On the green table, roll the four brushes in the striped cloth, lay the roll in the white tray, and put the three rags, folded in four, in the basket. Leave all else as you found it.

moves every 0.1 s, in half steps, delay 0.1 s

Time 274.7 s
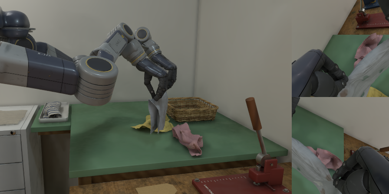C512 R512549481504600507600496494000t515538623i522547625m504543624r488547622l472549610e471524405 L523549523500600492411504546000t515456622i522451625m506454625r488453622l472452610e432533548

B504499482
hold
hold
R498498498
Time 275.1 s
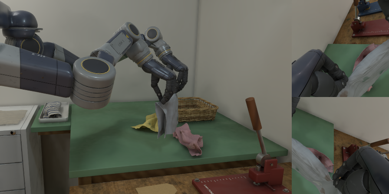C512 R516549472505600507599496488000t515539623i522547625m504543624r488547622l472549610e471524399 L530549514500600492414504552000t515456622i522451625m506454625r488453622l472452610e441533544

hold
hold
hold
hold
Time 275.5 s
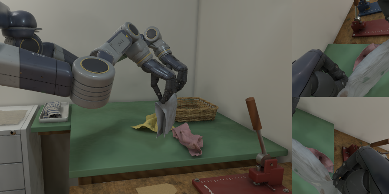C512 R516549473505600507599496488000t515539623i522547625m504543624r488547622l472549610e471524399 L529549514500600492414504551000t515456622i522451625m506454625r488453622l472452610e441533544

hold
hold
hold
hold
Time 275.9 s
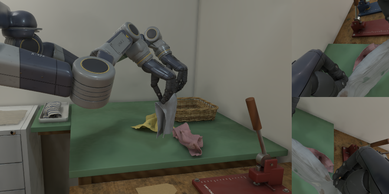C512 R516549473505600507599496488000t515539623i522547625m504543624r488547622l472549610e471524399 L529549514500600492414504551000t515456622i522451625m506454625r488453622l472452610e441533544

hold
hold
hold
hold
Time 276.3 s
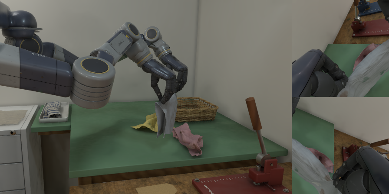C512 R516549473505600507599496488000t515539623i522547625m504543624r488547622l472549610e471524399 L529549514500600492414504551000t515456622i522451625m506454625r488453622l472452610e441533544

hold
hold
hold
R498498496500498500500 L496498498500498500500
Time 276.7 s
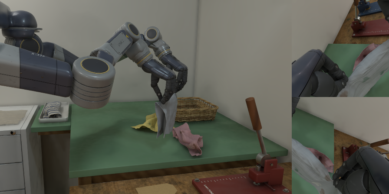C512 R516549473505600507599496488000t515539623i522547625m504543624r488547622l472549610e471524399 L529549514500600492414504551000t515456622i522451625m506454625r488453622l472452610e441533544

R496500492500490500500 L480500496500490500500
R492502490500482500500 L464502496500482500500
R488502488500478500500 L458502494500478500500
R488502486500478500500 L456502494500478500500
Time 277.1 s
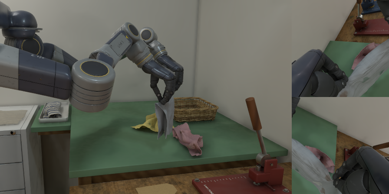C512 R515549472504600507600496497000t515539623i522547625m504543624r488547622l472549610e471525396 L525549514501600492410504543000t515456622i522451625m506454625r488453622l472452610e437536546

R492506486500474500500 L452506494502476500500
R494510488500472500500 L450510494502472500500
R494512490502470500500 L448512492500470500500e464526508
R494512490502470500500 L450514490500470500500e466524506
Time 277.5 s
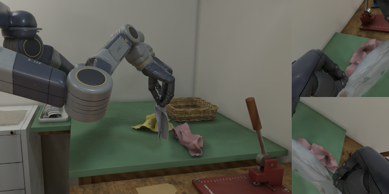C512 R514551469503600508598496520000t515539623i521547625m504544624r488547622l472549610e471529387 L513551512503600492403504522000t515456622i522451625m506454625r488453622l472452610e427544549

R496518490500474500500 L456518490500474500500e472524500
R500524492500476500500 L464522490500476502500
R502526494500478500500 L468524490500478502500
R500526494500480500500 L470526490500480500500
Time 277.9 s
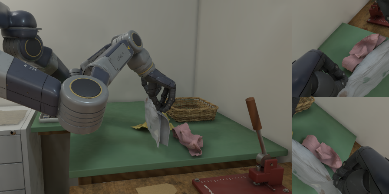C512 R514555468501600508593496536000t515539623i521547625m504544624r488547622l472549610e470532383 L506555510504600493400504505000t515456622i522451625m506454625r488453622l472452610e422548548

R494526494500488498500e492516480 L474528492500488498500
R486528494502496496500e492516482 L478528492
R482528494502498496500 L480528494502500496500
R480530494502500496500 L482528494502500496500
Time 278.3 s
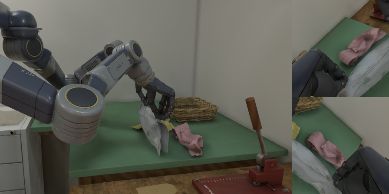C512 R512563467503600509590494543000t515539623i521547625m504544624r488547622l472549610e467537378 L501563509506600493400506497000t515456622i522451625m506454625r488453622l472452610e415556545

R476528494502500494500 L478528494502500494500
R472528492502500492500 L472528492502500494500
R470526490502500492500 L470528492502500494500
R470526490500500494500 L470526492502500494500e454528480
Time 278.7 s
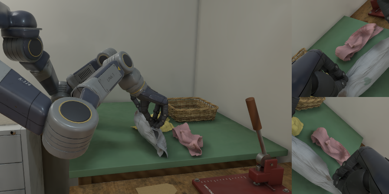C512 R507568466507599510590489543000t515539623i521547625m504544624r488547622l472549610e465542375 L496568508510599494401510497000t515456622i522451625m506454625r488453622l472452610e409562542

R472528492502500494500 L472526492502500494500e452528478
R472528492502500494500 L472528492502500494500e450532470
R470528490502500494500 L470528492502500494500e448534464
R470526490500500494500 L470526492502500494500e448532460
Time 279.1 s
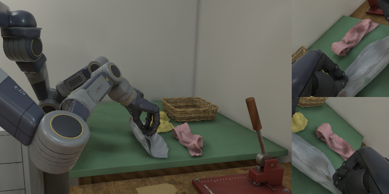C512 R501575464512599512589484543000t515539623i521547625m504544624r488547622l472549610e460549371 L490575506516599496401516497000t515456622i522451625m506453625r488453622l472452610e395570534

R472524492500500494500 L472524492502500494500e450526460
R474522492502500494500 L472522492502500494500
R474522492 L472522492
R472522492500500496500 L474520492502500496500
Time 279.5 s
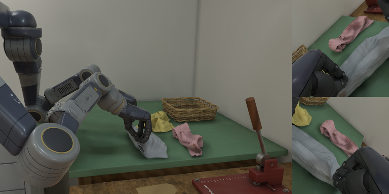C512 R496580463516598512588480542000t515539623i521547625m504544624r488547622l472549610e456553369 L485580505520598497402519498000t515456622i522451625m506453625r488453622l472452610e386575527

R472520492500500496500 L474520494502500496500e452490504
R472520492502500496500 L472520494500500496500e452458556
R474520494502500494500e482514486 L472522494500500496500e460434590
R474520494 L472520492500500496500e472428588
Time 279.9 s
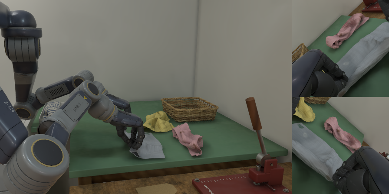C512 R491585461519597513588477542000t515539623i521547624m504544624r488547622l472549610e452558366 L480585503523597498403523498000t515456622i522451625m506453625r488453622l472452610e376572528

R474516492500500498500 L474516492e482438566
R476512492500500498500 L476512492500500498500e488448548
R476510492 L476510494e490456538
R476510492500500498500 L474508494e492460532
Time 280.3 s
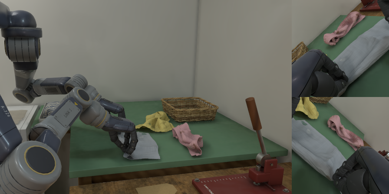C512 R485588460521597514587475542000t515539623i521547624m504544624r488547622l472549610e447561364 L474588502525597498403525498000t515456622i522451625m506453625r488453622l472452610e370556545

R476508494 L476508494502500498500e494462528
R478508494 L478508494e496468522
R486506496 L486504496e498480514
R494502498 L494502498e500492506
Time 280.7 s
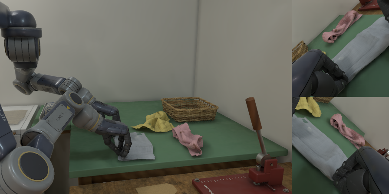C512 R481590459522597514587474542000t515539623i521547624m504544624r488547622l472549610e445563363 L470590501526597499403526498000t515456622i522451625m506453625r488453622l472452610e369549550

Le502500502
hold
R498498498
R498498498500500498500t505531484i497480489 Lt505469483l500499500
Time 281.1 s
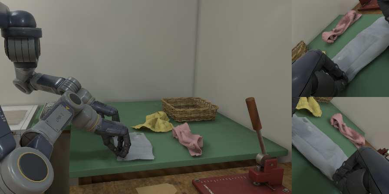C512 R481590459522597514587475542000t515539623i521547624m504544624r488547622l472549610e445563363 L470590501526597499403526498000t515456622i522451625m506453625r488453622l472452610e369549550

Rt503523490i498488494m501499498r500504500l500504500 Lt503479489i498512494m499504496r500496500l499496500
Rt501506498i500506501m500511501r500511501l499509500 Lt501498498i499498499m499492500r500490500l499487501
Rt500493501i500515501m500518502r500514501l500515500 Lt500512502i499488500m499488501r500486500l499485501
Rt501485504i500515501m500514502r500509500l500511500 Lt500516503i497490500m499482503r500490500l500490500
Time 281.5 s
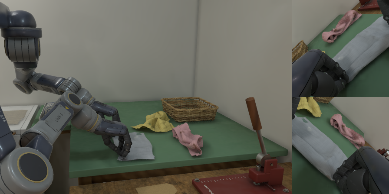C512 R481590459523596513587474542000t514544621i521551625m504550624r488553622l472555610e445563363 L470590501526597499403526498000t515455622i523448625m504450624r488447622l471444610e369549550

Rt501483504i500511500m500510501r500508499l500507500 Li499489500m500489500r500492500l501495499
Ri500504500l501504500 Lt500506501l502497499
Rt500498500 Li500497500
L498498498
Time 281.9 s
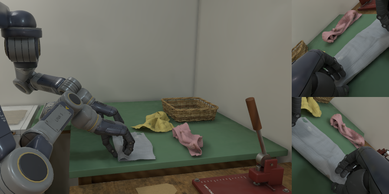C512 R481590459523596513587474542019t515529625i521563626m504563626r488563621l472565610e445563363 L470590501526597499403526498017t515469624i521437625m504437625r488437622l472435609e369549550

Lt500501500l500499500
R498498498t500496500i500503500m500503500r500503500l500503500 L498496498t500505500i500496501m500496501r500496500l500496500
R496486498t500493500i500506500m500506500r500506500l500506500 L496484498t500506500i500494501m500494501r500494500l500494500e512484514
R496472498 L494472498i500495500e520466528
R494464498t500498500 L494466498e526460532
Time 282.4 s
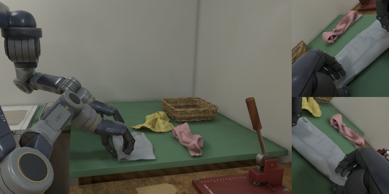C512 R481589459522597514587474542024t515526625i521566626m504566626r488567621l473569610e445563363 L470589501526597499403526498025t515473625i521434626m504433626r488433622l473431609e370548551

R494466498 L494466498e524462528
R496480498 L496478498i500499500e508488510
Le490518488
R498496498t500499500i500502500m500501500r500501500l500501500 L500498498500502500500t500502500i500498500m500499499r500498500l500498500e482530478
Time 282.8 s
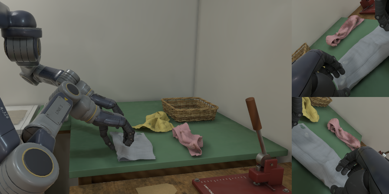C512 R480583459522597514587474542030t515524625i521569626m504569626r488570621l473572610e447561364 L469583500526597499403526498029t515475625i521431625m504430626r487430622l473429609e373541556

R506490486500496502500t500495500i500505500m500505500r500505500l500505500 L504494496500512502500t500510500i500490500m500490499r500490500l500490500e496508494
R516484470500492506500 L510488496502524506500
R524480460498490508500 L514484496504532508500
R524478460498490506500 L514484494504534506500
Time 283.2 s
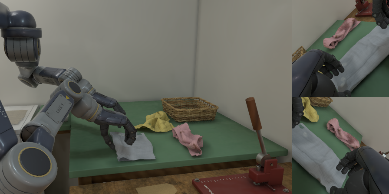C512 R481581456520597514586476545037t515521625i521573626m504573626r487574621l473576610e447560360 L470582500523597497403523507044t515482625i521423625m504423625r487423622l473421610e374541556

R524478460498490506500 L514484494504532506500l500499500
R522480460496490508500 L512484494504532508500
R522480460496490508500 L514484496502534508500
R524480460498490506500e500464462 L514484496502534508500
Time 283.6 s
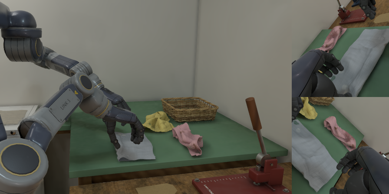C512 R487577447514598513584482552040t515519625i521574626m504574626r487575621l473577610e448554352 L473578499516599495407517532049t515485624i521421625m504421625r487420622l473418609e385520565

R524480460498490506500 L512484494502532508500
R520480462498490506500 L512484494502530506500t500501500i500499500r500499500l500499500e558398484
R516484472498492506500 L514488492504530504500t500505500i500495500m500495500r500495500l500496500e544446486
R508490486 L516494488504532504500
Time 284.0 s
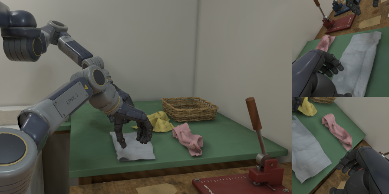C512 R492573439508599512580487558040t515519625i521574626m504574626r487575621l473577610e447547344 L476575498510599494417511554050t515485625i521421625m504421625r487420622l473418609e399494565

R506494492500498502500 L514498484504536504500l500497500
R504498494 L512498480502538502500
R504498494498498500500 L512498478502538502500l500499500
R504498494498496500500 L514498480504538502500
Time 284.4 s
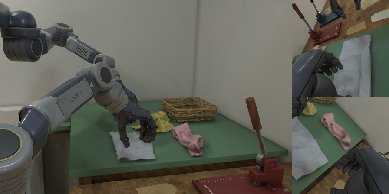C512 R494571437505599511579489561040t515519625i521574626m504574626r487575621l473577610e448545342 L480574495505600495436507576059t515490625i521416625m504416625r487416622l472414609e406503565

R504496494498496502500 L516498482504536502500e544530492
R504496492 L514500482504536502500e548522488
R504496494500498502500 L514500480504536502500e554524484
R504496494500496502500 L514498480504536502500e556520480
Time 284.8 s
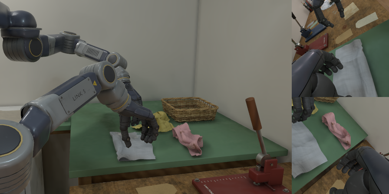C512 R495571436504599510577490563040t515519625i521574626m504574626r487575621l473577610e448543342 L483574491503600496456504590059t515490624i521416625m504416625r487416622l472413609e413507564

R504498494 L510498486504528502500
hold
hold
hold
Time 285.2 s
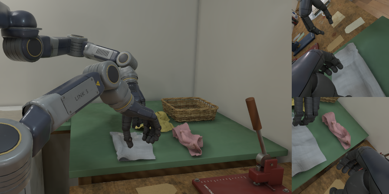C512 R496571435503599510576491564040t515519625i521574626m504574626r487575621l473577610e448543341 L486574489500600499475502597059t515490624i521416625m504416625r487416622l472413609e421510561

L498502498
L498516490
L498530482
L496536480
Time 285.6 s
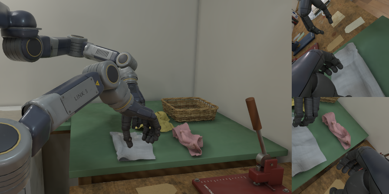C512 R496571435503599510576491564040t515519625i521574626m504574626r487575621l473577610e448543341 L486576488501600499474502597059t515490624i521416625m504416625r487416622l472413609e422511561

R498498500 L496536480e516514492
L496536480e518516490
L496534480e514518492
L496528488e508520494
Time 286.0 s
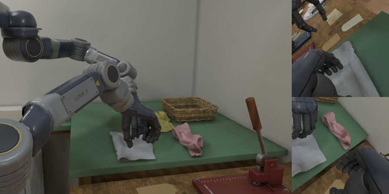C512 R496571435503599510576491564040t515519625i521574626m504574626r487575621l473577610e448543341 L486584484500600499474501597059t515490624i521416625m504416625r487416622l472413609e425514559

L498518496e502514498
L498514498e502510498
L498514498e502510498
L498514500e502508498
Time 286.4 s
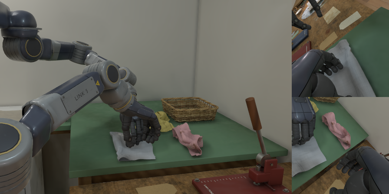C512 R496571435503599510576491564040t515519625i521574626m504574626r487575621l473577610e448543341 L485589482500600499474502597059t515490624i521416625m504416625r487416622l472413609e426517558

L500512500e502510498
L498508498e502508498
Le502506498
hold
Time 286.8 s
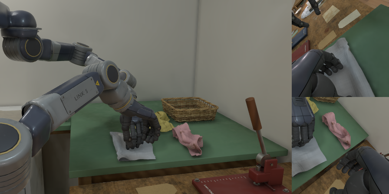C512 R496570435503599510576491564040t515519625i521574626m504574626r487575621l473577610e448543341 L485591482501600499474501597060t515491624i521416625m504416625r487416622l472413609e426519558

hold
Lt500491500i500508500m500508500r500508500l500508500
Lt500488500i500512500m500512500r500512500l500512500
Li500512500m500512500r500512500
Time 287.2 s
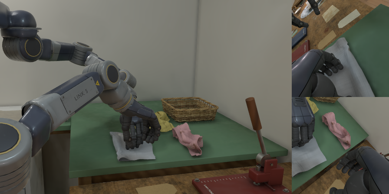C512 R496571435503599510576491564040t515519625i521574626m504574626r487575621l473577610e448543341 L485591482501600499474501597055t515490624i521420625m504419625r487420622l472418610e426518558

Lt501489500i500512500m500512500r500512500l500510500
Lt501489500i500506500m500509500r500506500l500509500
Lt501489500i500506500m500504500r500506500l500505500
Lt501492500i500502500r500504500l500504500
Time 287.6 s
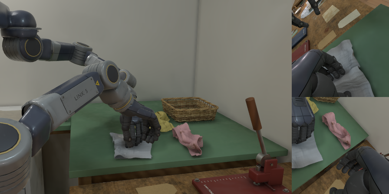C512 R496571435503599510576491564040t515519625i521574626m504574626r487575621l473577610e448543341 L485591482501600499474501597033t514481625i521432626m504433625r487432622l472431610e426518558

L498506500t502485497i499510498m500504499r500507500l500507500
Lt503471490i499518494m500510497r500507500l500508500
Lt504463484i499523492m500513496r500506500
L496502500498500500500t503475489i499515494m500510497r500505500l500504500
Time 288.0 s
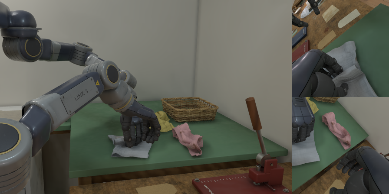C512 R496571435503599510576491564040t515519625i521574626m504574626r487575621l473577610e448543341 L486592482501600499474501597004t516461620i521444623m504440623r487440622l472438610e426519558

Lt502488495i499510497m500505499l500504500
Lt502494498i500508498m500503500r500504500l500504500
Lt502499501i500506500m500502501l501504500
Lt503489496i500512497m500505499r500504499l501503500
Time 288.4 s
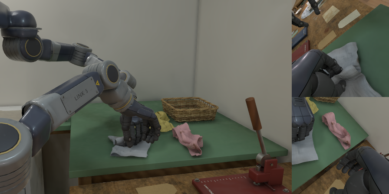C512 R496570435503599510576491564040t515519625i521574626m504574626r487575621l473577610e448543341 L485592482501600498474502597000t515459620i521444624m504444623r487445622l472443610e426519558

Lt504476489i499518493m500509497r500503499l500503500
Lt504473486i499519491m501510496r500504500l500503500
Li498519491m501510496l500503500
Lt504473486r500503500
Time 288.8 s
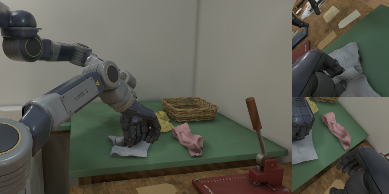C512 R496571435503599510576491564040t515519625i521574626m504574626r487575621l473577610e448543341 L485591482501600498474502597000t515459621i521446625m505446624r487449622l472447610e426519558

Li498520491m500510496l500502500
Lt505472486i499521491r500502500
Lt505472485m500511495l500502500
L498504500t504471484i497522490r500502500
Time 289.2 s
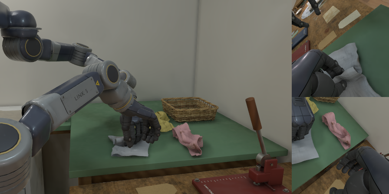C512 R496571435503599510576491564040t515519625i521574626m504574626r487575621l473577610e448543341 L485591482501600498474502597000t516459622i522446625m504447625r487451622l472449610e426519558

Lt504470484m501511495l500502499
Li497522490
L498500500i497522490m502511495
L496492500t505469484i497523490
L496482500t505468483i497523489m501512495e504484500
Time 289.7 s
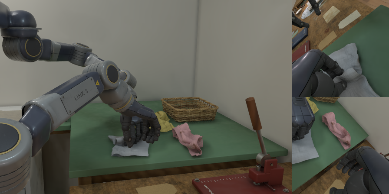C512 R496571435503599510576491564040t515519625i521574626m504574626r487575621l473577610e448543341 L485591482500600498474502597000t515460622i522447626m504448625r487453622l472451609e426519558

L498476500
L498474500t505467482i497524488
L498476498m501512494
L498476498t505466482
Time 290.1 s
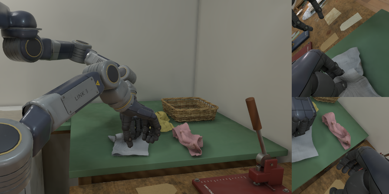C512 R496570435503599510576491564040t515519625i521574626m504574626r487575621l473577610e448543341 L485586482501600498474502597000t515460623i522448626m503449626r487453622l472451609e425516559

L498476500
L498476500i496525488
L498476500
L500472500t505466481m503512494e502482500
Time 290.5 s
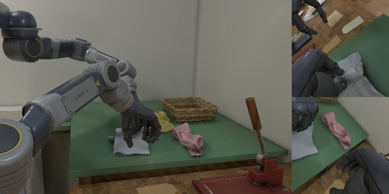C512 R496571435503599510576491564040t515519625i521574626m504574626r487575621l473577610e448543341 L485581482501600498474502597000t515460623i522448626m502450625r487453622l472451609e425514559

L500462498t505465481e500474502
L498454498e500476502
L496452500e498478500
L498450500e496474502
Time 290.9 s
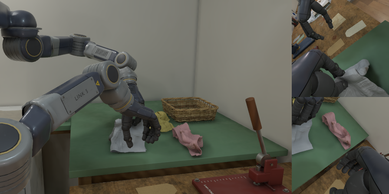C512 R496571435503599510576491564040t515519625i521574626m504574626r487575621l473577610e448543341 L485573482501600498474502597000t517460623i523448626m509449627r487453622l472451609e425509560

L498450498e498472500
L498452498
L498452498
L498458500
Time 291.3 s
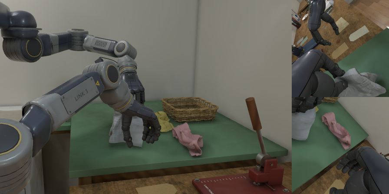C512 R496571435503599510576491564040t515519625i521574626m504574626r487575621l473577610e448543341 L485562482501600498474502597000t517460623i523448626m508449627r487453622l472451609e424503560

L498476500
hold
hold
hold
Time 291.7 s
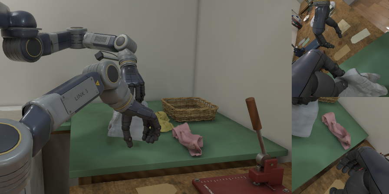C512 R496571435503599510576491564040t515519625i521574626m504574626r487575621l473577610e448543341 L485558482501600498474502597000t517460623i523448626m508449627r487453622l472451609e423501560

hold
hold
hold
hold
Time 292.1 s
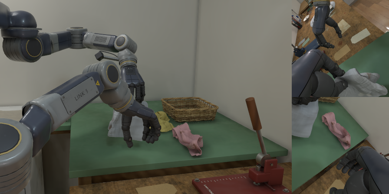C512 R496571435503599510576491564040t515519625i521574626m504574626r487575621l473577610e448543341 L485558482500600498474502597000t517460623i523448626m508449627r487453622l472451609e423501560

hold
hold
hold
hold
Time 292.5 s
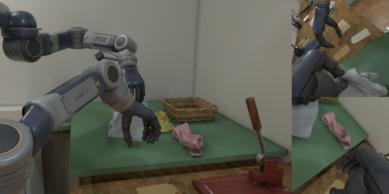C512 R496571435503599510576491564040t515519625i521574626m504574626r487575621l473577610e448543341 L485558482500600498474502597000t517460623i523448626m508449627r487453622l472451609e423501560

hold
hold
hold
hold
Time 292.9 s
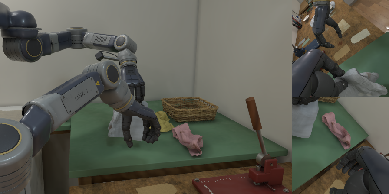C512 R496571435503599510576491564040t515519625i521574626m504574626r487575621l473577610e448543341 L485558482500600498474502597000t517460623i523448626m508449627r487453622l472451609e423501560

L504488514498492498500
L508478528498482498500e476484508
L508472532498476498500e468476510
L508472532498476498500e474482506
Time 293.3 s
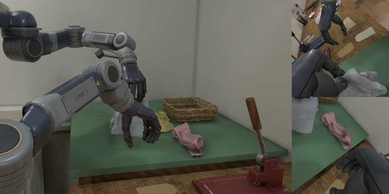C512 R496571435503599510576491564040t515519625i521574626m504574626r487575621l473577610e448543341 L487555486502600497466503594000t517460623i523448626m508449627r487453622l472451609e420500561

L510474532496476498500e470486508
L512474532496478500500
L510474532498478500500
L510474534498476498500
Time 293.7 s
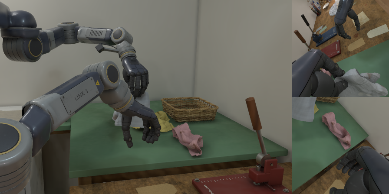C512 R496571435503599510576491564040t515519625i521574626m504574626r487575621l473577610e448543341 L489550493503600495450506586000t517460623i523447626m508449627r487453622l472451609e413496562

L510480544498472496500
L512486556498468496500
L512488562498466496500
L512490562498466496500e464504506
